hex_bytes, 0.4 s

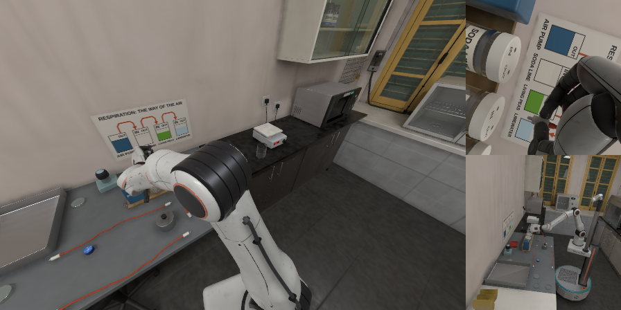R -370 506 627, 33 37 87, -93 -1 36, 0, tips 26 51 154, 26 79 157, 9 64 88, -14 62 79, -31 60 72. Base. Camera 719, 0 62 79, 100 0 0

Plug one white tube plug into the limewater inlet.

9668029058018B17E2FF680A8427D880D7B27CB8008008008047FE7F2800800800800800800
